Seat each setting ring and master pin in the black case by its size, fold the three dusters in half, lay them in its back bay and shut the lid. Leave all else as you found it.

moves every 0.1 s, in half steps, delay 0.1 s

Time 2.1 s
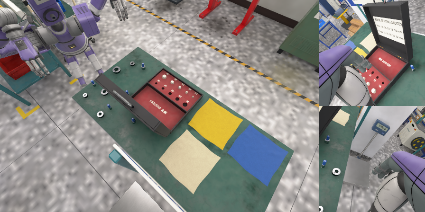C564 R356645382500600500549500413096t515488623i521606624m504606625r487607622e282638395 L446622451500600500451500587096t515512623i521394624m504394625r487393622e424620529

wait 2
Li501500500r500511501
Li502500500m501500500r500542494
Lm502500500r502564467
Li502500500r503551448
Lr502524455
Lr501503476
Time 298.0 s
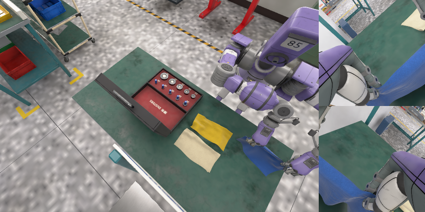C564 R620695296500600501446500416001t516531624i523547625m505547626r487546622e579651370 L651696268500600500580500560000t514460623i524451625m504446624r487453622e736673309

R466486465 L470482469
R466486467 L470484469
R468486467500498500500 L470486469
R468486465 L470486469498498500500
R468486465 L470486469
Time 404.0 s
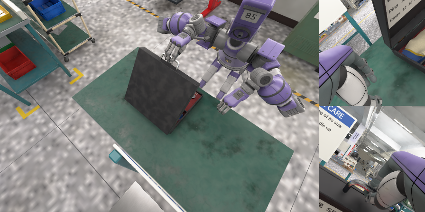C564 R514636380454572448452431446000t515542623i522551625m504550624r487546621e510656472 L584680340488599492582514556026t515474624i521433625m504433625r487432622e670677339

R482500481 B487500500
R482498481 B486500500
R482498479 B486500500
R482498479 B486500500
R480498477e501498494 B485500500
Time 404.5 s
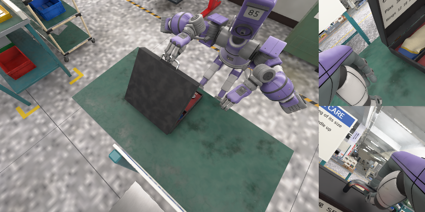C564 R514637379454572448452431446000t515542623i522550625m504550624r487546621e515657474 L589680345488599492582514556026t515474624i521433625m504433625r487432622e675677344

R480498477 B484500500
R482498477 B484500500
R479500475 B484500500
R480498477 B484500501
R477498475 B483500501
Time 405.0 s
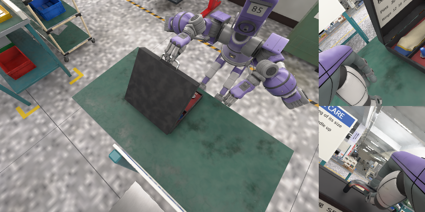C564 R514637379454572448452431446000t514542623i522550625m504550624r487546621e521657477 L594680352488599492582514556026t515474624i521433625m504433625r487432622e681677351

R479498473 B483500500
R479498475 B483500500
R477500474 B483500500
R479498473 B483500500
R479498473e505494485 B483500500
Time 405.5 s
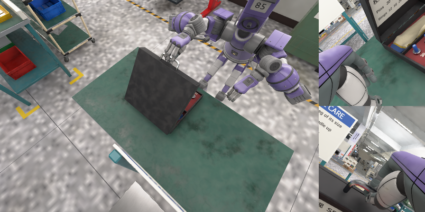C564 R514636379454572448452431446000t514542623i522550625m504550624r487546621e528658479 L600680359488599492582514556026t515474624i521433625m504433625r487432622e687677358

R479500473 B482500500
R477498475 B483500500
R479498475 B483500500
R479500473 B483500500
R479498475 B484500500
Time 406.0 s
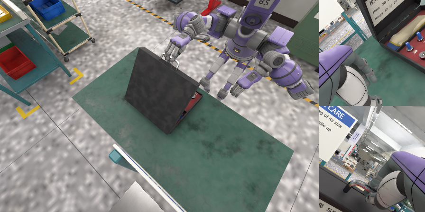C564 R514636379454572448452431446000t514542623i522550625m504550624r487546621e536657481 L607680366488599492582514556026t515474624i521433625m504433625r487432622e693677365

R480498477 B484500500
R479500475 B484500500
R482500477 B485500500
R482498479 B485500500
R482498477 B485500500
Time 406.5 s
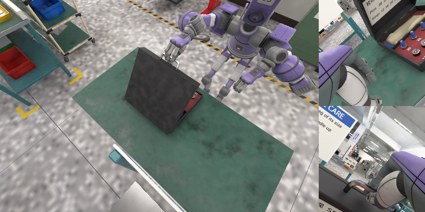C564 R514636379454572448452431446000t514542623i522550625m504550624r487546621e543657482 L612680373488599492582514556026t515474624i521433625m504433625r487432622e699677372

R482498481 B486500500
R484498480 B487500500
R482500481 B488500500
R485498482 B488500501
R485498484e510492488 B489500501
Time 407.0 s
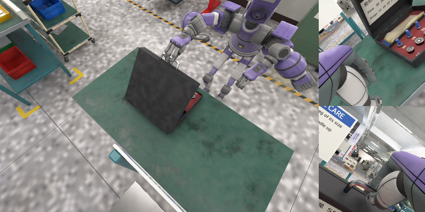C564 R514636379454572448452431446000t514542623i522550625m504550624r487546621e553656482 L618680379488599492582514556026t515474624i521433625m504433625r487432622e705677378

R487498484e510490490 B490500500
R489498484 B490500500
R489498486 B490500500
R492500487 B491500500
R492500489 B493500500
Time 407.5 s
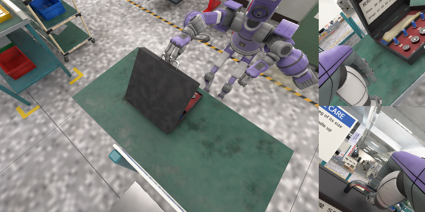C564 R514636379454572448452431446000t514542623i522550625m504550624r487546621e558655483 L621680383488599492582514556026t515474624i521433625m504433625r487432622e708677382

R492498489 B494500500
R492498491 B495500500
R495498493 B495500500
R497498494 B496500500
R497498496 B497500500
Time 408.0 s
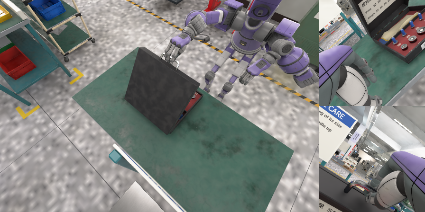C564 R514636379454572448452431446000t514542623i522550625m504550624r487546621e562654482 L623680385488599492582514556026t515474624i521433625m504433625r487432622e710677384

hold
R500498498 B499500500
hold
hold
hold
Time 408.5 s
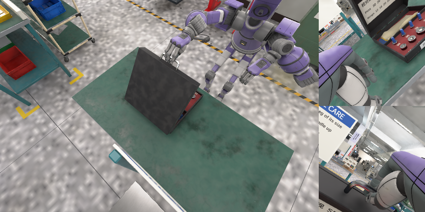C564 R514636379454572448452431446000t514542623i522550625m504550624r487546621e563654482 L624680386488599492582514556026t515474624i521433625m504433625r487432622e710677385

R505502507
R513506514500500502500
R518512519498500502500
R523516525
R525522528498500502500
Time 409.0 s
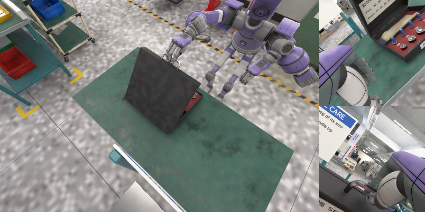C564 R516638381453571448453430447000t514542623i522550625m504550624r487546621e560656486 L624680386488599492582514556026t515474624i521433625m504433625r487432622e710677385

R528526532496500503500
R528528532
R528528532498500500500
R527530530498500502500
R526532530496498503500e483522540
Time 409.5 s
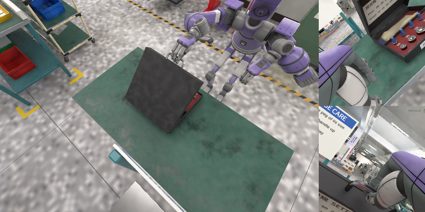C564 R523645389452569446454428449000t514542623i522550625m504550624r487546621e553664496 L624680386488599492582514556026t515474624i521433625m504433625r487432622e710677385

R525532528496498503500
R525534528497500505500
R525534526497500505500
R525536526494500503500
R523536526494500503500
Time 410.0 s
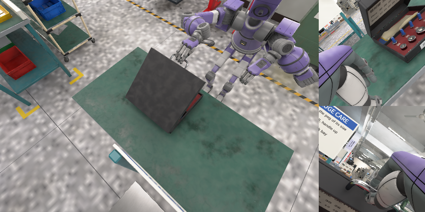C564 R530655396449565443457424451000t515542623i522550625m504550624r487546621e550671505 L624680386488599492582514556026t515474624i521433625m504433625r487432622e710677385

R523536525497500505500
R521538525497500505500e495522527
R520538523495500505500e496522525
R520538521494500503500e498526523
R520540521496500503500e498526523
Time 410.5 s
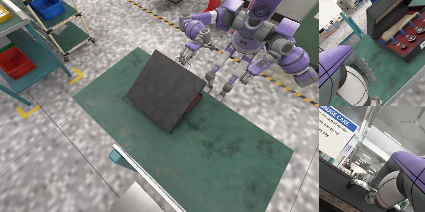C564 R536665403447560440461420455000t515542623i522550625m504550624r487546621e548679512 L624680386488599492582514556026t515474624i521433625m504433625r487432622e710677385

R518540521497500505500e499526520
R518540519497500505500e501528518
R518544519496500503500e501526520
R516544520494500503500e503528518
R515542518495500505500e503526516
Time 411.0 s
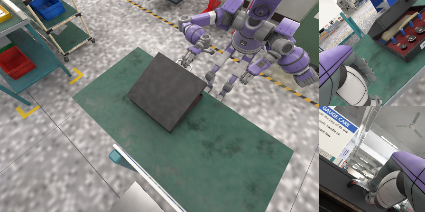C564 R540677408445555437464417459000t515542623i522550625m504550624r487546621e548686518 L624680386488599492582514556026t515474624i521433625m504433625r487432622e710677385

R515544516497500505500e504526513
R513544514496500503500e506526511
R513544514496500503500e506526513
R513546514496500503500e506526513
R510546512496500503500e506526511
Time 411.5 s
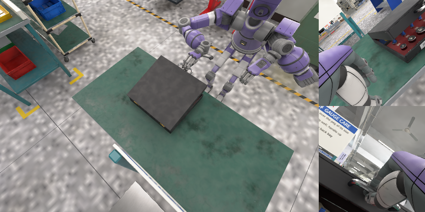C564 R543690412443550435467414462000t515542623i522550625m504550624r487546621e549694522 L624680386488599492582514556026t515474624i521433625m504433625r487432622e710677385

R510548512497500505500r501499500e508526511
R510546510497500505500e508524509
R508542509496500503500e507522507
R505534507e507520505
R505526505498500500500e505514503
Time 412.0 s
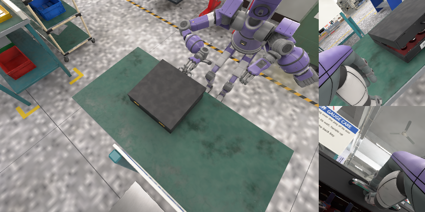C564 R545702414441546433470411466000t515542624i522551625m504550624r488547622e551701525 L624681386488599492582514556026t515474624i521433625m504433625r487432622e710677385

R505518503e504508499
R503510504
R502500502500500502500
R502498502
hold
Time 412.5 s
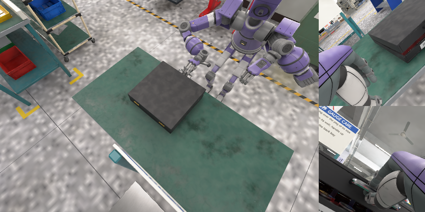C564 R546707414441545433471410467000t515542624i522550625m504550624r488546622e552703525 L624680386488599492582514556026t515474624i521433625m504433625r487432622e710677385

hold
R502502502
R503506504
R503508504498502500500
R503508504
R503508504r500498499
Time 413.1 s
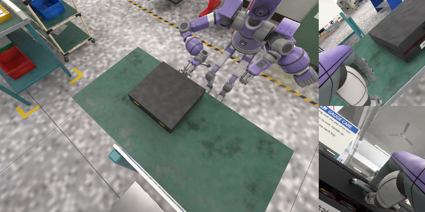C564 R546708415440544433471410467000t515542624i522551625m504550624r488547622e552704525 L624681386488599492582514556026t515474624i521433625m504433625r487432622e710677385

R503508504
R503508504
R503508504500500500500
R503508504
R502506502
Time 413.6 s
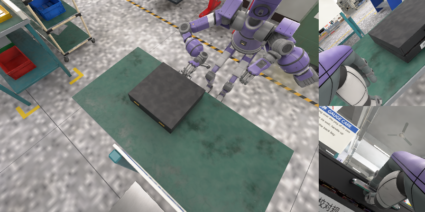C564 R546711415440543433471410468000t515542624i522551625m504550624r488547622e553706525 L624681386488599492582514556026t515474624i521433625m504433625r487432622e710677385

R502504502498500500500
R503504504
R501504504
R500502502
R502504502
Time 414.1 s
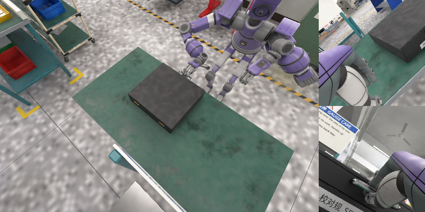C564 R546712415440542432471409469000t515542624i522551625m504550624r488547622e553707525 L624681386488599492582514556026t515474624i521433625m504433625r487432622e710677385

R502506502
R500508502
R500508502
R502510502502500500500
R502512502
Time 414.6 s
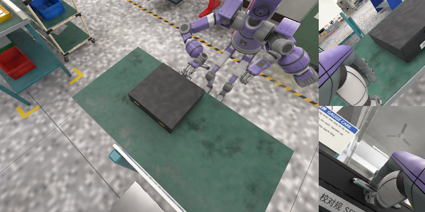C564 R546713415440542432472409469000t515543623i522552626m504550624r488547622e554707525 L624680386488599492582514556026t515474624i521433625m504433625r487432622e710677385

R500498500
R500498502
R500500502500500500500
hold
hold
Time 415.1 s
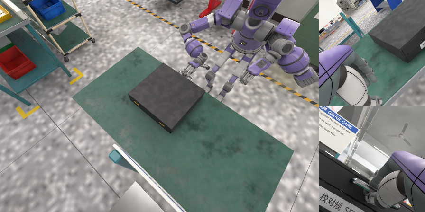C564 R546713415440542432472409469000t515543623i522552626m504550624r488547622e554707526 L624680386488599492582514556026t515474624i521433625m504433625r487432622e710677385

hold
R500498500
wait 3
R500500502t502508497i499494498m500498500
Rt501504499i499497499m500499500r500499500
Rt500499500i500501500m500501500r500501500
R500500502500500500500t500499500m500502500
Rt500498500i500502500m500503500r500502500
Rt500498500i500502500m500503500r500503500
Rt500496500i500505500m500505500r500504499
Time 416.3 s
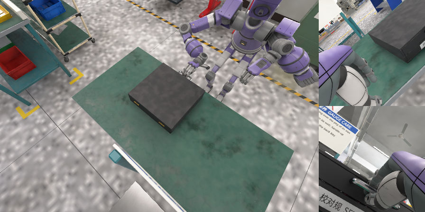C564 R546713415440542432472409469000t515540624i522553626m504552624r488549622e554707526 L624680386488599492582514556026t515474624i521433625m504433625r487432622e710677385

Rt500489501i500512500m500511501r500517501
Rt500484501i500516500m500515501r500520500
Rm500513501
Rr500508499
Ri499502500
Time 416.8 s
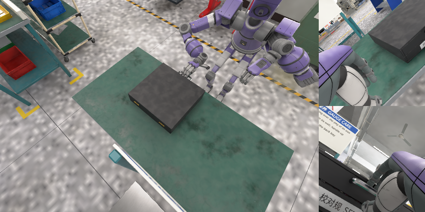C564 R546713415440542432472409469029t514525625i522570626m504568625r488569622e554707526 L624680386488599492582514556026t515474624i521433625m504433625r487432622e710677385

Rm500501500
Rm500501500
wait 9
R507496507
R515492518
R523486526
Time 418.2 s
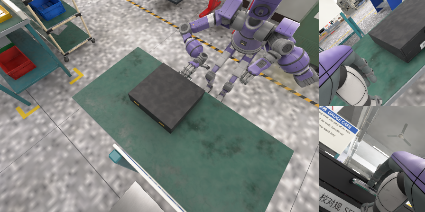C564 R547712416440542432472409469032t515523625i521570626m504570625r487571621e554707526 L624680386488599492582514556026t515474624i521433625m504433625r487432622e710677385

R528478534
R529468536505502495500
R525458536512502490500e487466519
R516452532520500484500
R509450527525500479500
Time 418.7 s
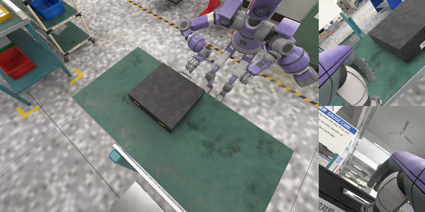C564 R554705425441547434468412465032t515523625i521570626m504570625r487571621e552704531 L624680386488599492582514556026t515474624i521433625m504433625r487432622e710677385

R504450524526500477500
R504450524526500477500
R504452526525500477500
R504452524525500477500
R504456522525500479500e491448493
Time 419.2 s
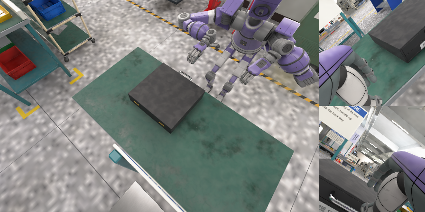C564 R556692432454572448452431446032t515523625i521570626m504570625r487571621e549690533 L624680386488599492582514556026t515474624i521433625m504433625r487432622e711677385

R505464517521500482500e493454493
R502472514516500485500
R504480510510500490500
R501488506505500495500
hold
